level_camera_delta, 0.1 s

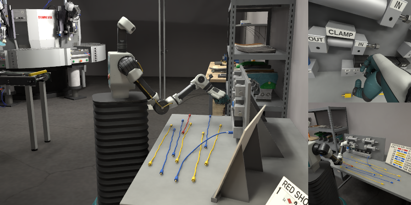R 441 496 2059, 30 92 23, 78 -10 -62, 12, tips 17 28 106, 17 67 108, 6 43 74, -10 40 66, -22 39 60. Base. Camera 651, 0 22 97, 100 1 0

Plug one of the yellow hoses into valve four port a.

R499501491501500500501t500499500i500500500m500500500r500500500l500500499 B499499499
